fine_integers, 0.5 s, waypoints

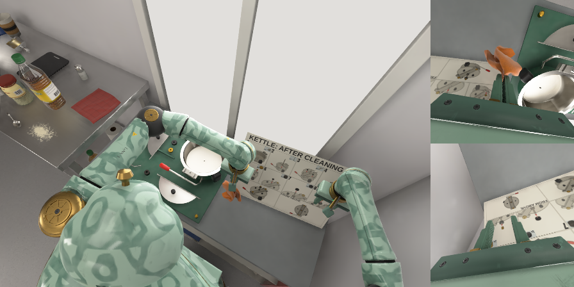R 531 -357 176, 2 -1 -100, -1 100 -1, 38. L 460 -33 154, 0 0 -100, 0 100 0, 3. Base. Camera 120 -118 966, 47 24 -85, 50 -87 2
53092,-35746,17628,-82,31224,-195,3790,46028,-3282,15375,41,-31379,-50,321,0,0,0

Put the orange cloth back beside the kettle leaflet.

53136,-35807,17653,-83,31223,-183,3790,42231,-10309,7671,2,-31415,-20,0,5,-33,-2
